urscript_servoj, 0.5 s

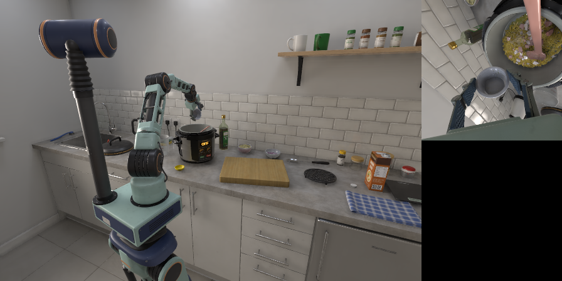R joints -33 36 -16 69 21 31 95, 746 325 339, 65 32 -70, -74 3 -67, 82. Torso joints 442. Base. Camera -422 -625 653, 77 55 -33, 57 -82 -2
servoj([-0.5814, 0.6355, -0.2803, 1.2053, 0.3740, 0.5352, 1.6566])
rq_move(104)
set_torso([0.442])
set_base([0.000, 0.000, 0.0000])

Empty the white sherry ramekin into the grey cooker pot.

servoj([-0.5571, 0.7259, -0.2105, 0.9437, 0.2060, 0.8600, 1.2701])
rq_move(122)
